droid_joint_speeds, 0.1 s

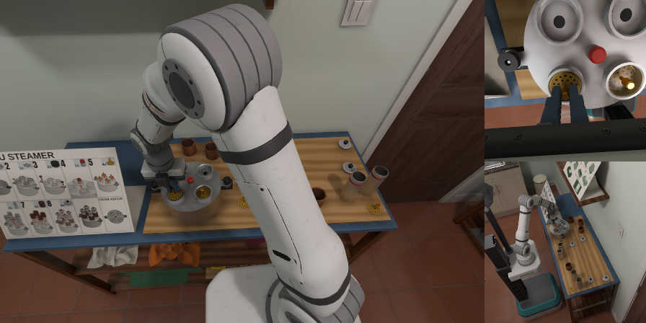R joints -42 26 114 -1 39 46, 414 320 153, 1 -1 -100, -5 -100 1, 10. Torso joints 506. Base. Camera 0 143 753, 64 -6 -77, -10 -100 0

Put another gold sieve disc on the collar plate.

[0.00, 0.08, 0.02, 0.00, -0.10, 0.00, 1.00, 0.000, 0.000, 0.000, 0.00]
